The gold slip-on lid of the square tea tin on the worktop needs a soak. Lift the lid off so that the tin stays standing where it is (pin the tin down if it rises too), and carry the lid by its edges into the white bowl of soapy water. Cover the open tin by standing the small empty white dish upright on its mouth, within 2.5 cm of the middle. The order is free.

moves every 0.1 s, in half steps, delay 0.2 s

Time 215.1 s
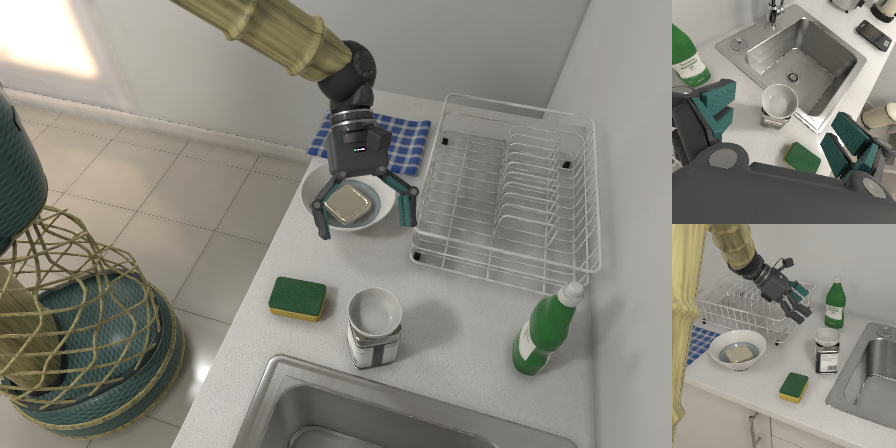C551 R513638358514567427402499480112e408530382

hold
hold
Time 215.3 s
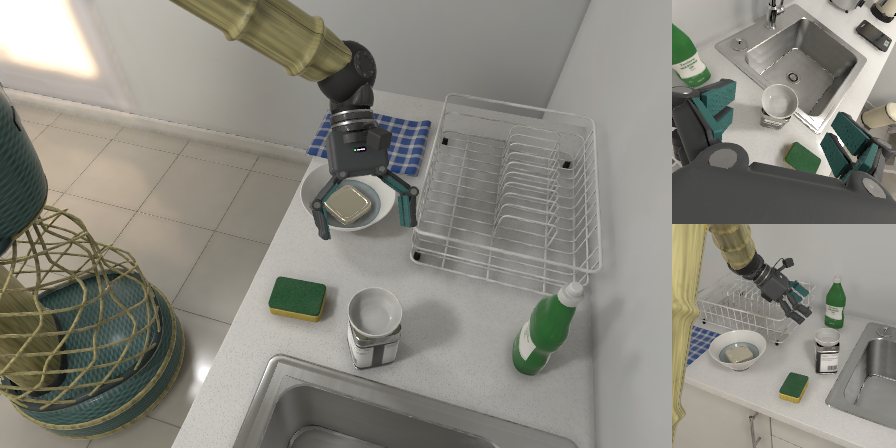C551 R513638358514567427402499480112e408530382

hold
hold
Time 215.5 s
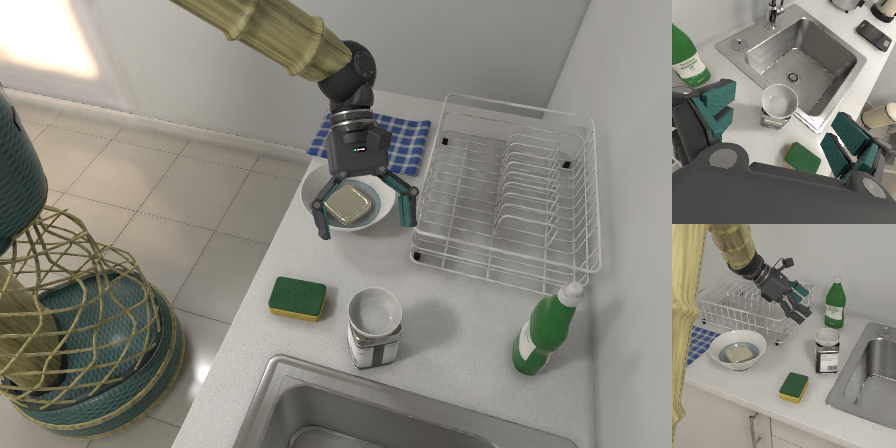C551 R513638358514567427402499480112e408530382

hold
hold
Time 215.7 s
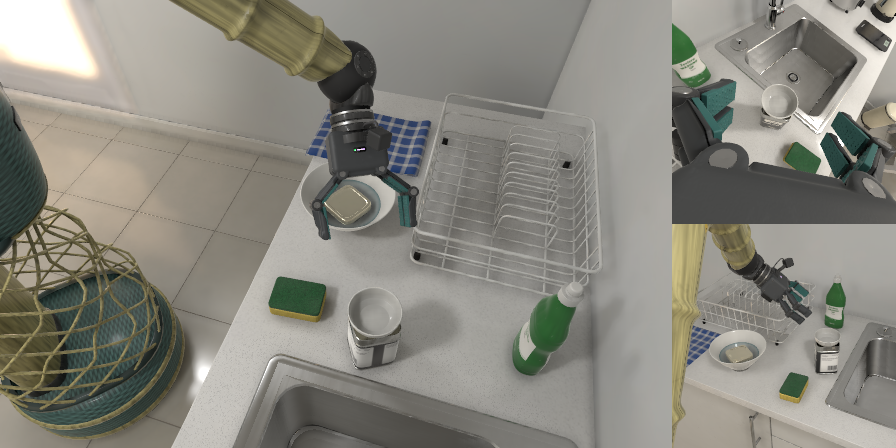C551 R513638358514567427402499480112e408530382

done
